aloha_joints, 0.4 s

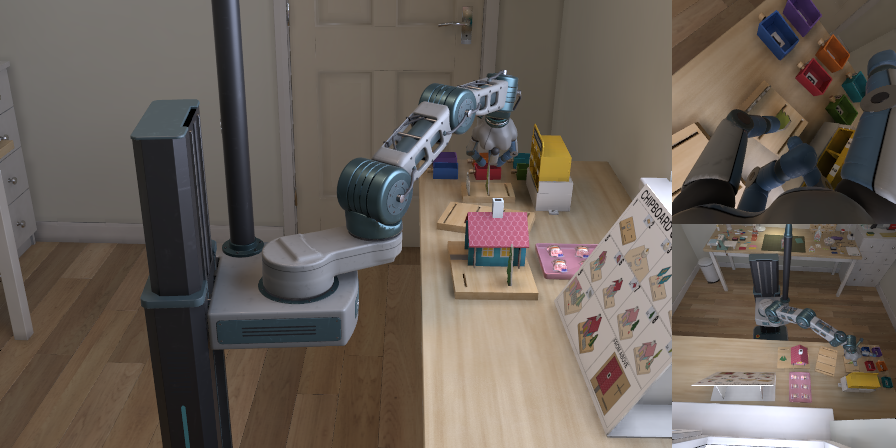R joints -23 -25 59 45 -26 49 78, 555 603 106, 6 50 -87, 99 -11 0, 21, tips 0 -20 157, 123 0 138, 0 20 158, 23 0 98. Torso joints 543. Base. Camera 109 -1387 856, 2 91 -42, 100 -3 -2
[-0.399, -0.433, 1.022, 0.777, -0.459, 0.849, 1.365, 0.13, 0.000, -0.020, 0.157, 0.123, 0.000, 0.138, 0.000, 0.020, 0.158, 0.023, 0.000, 0.098, 0.543, 0.000, 0.000, 0.000]

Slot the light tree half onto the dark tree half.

[-0.388, -0.449, 1.040, 0.796, -0.438, 0.815, 1.342, 0.14, 0.000, -0.020, 0.157, 0.126, 0.000, 0.135, 0.000, 0.021, 0.158, 0.023, 0.000, 0.099, 0.543, 0.000, 0.000, 0.000]
